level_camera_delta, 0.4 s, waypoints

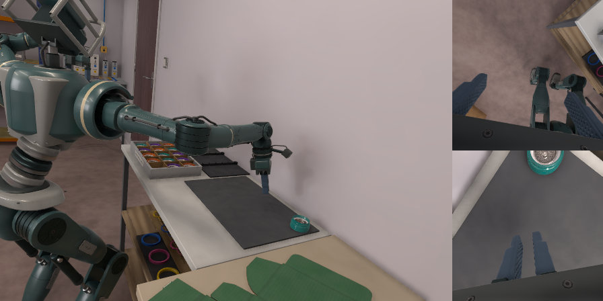R 203 408 926, 26 96 -6, -19 -1 -98, 16. L -670 198 1382, 0 100 0, 90 0 -43, 110. Base. Camera 499, 4 30 95, 99 -15 0

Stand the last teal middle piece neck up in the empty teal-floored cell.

R593503432499498495500 L500500500 B500500500
